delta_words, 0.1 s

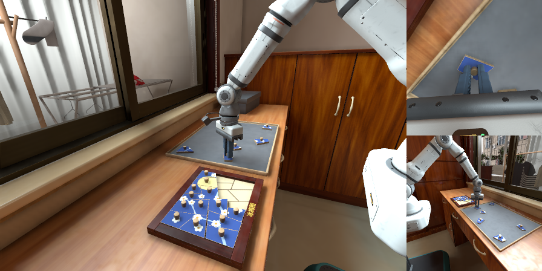R 85 341 657, 0 100 -1, -44 1 90, 11. Camera 369, -1 37 93, 100 3 0

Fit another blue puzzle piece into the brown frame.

R up 5 close 11
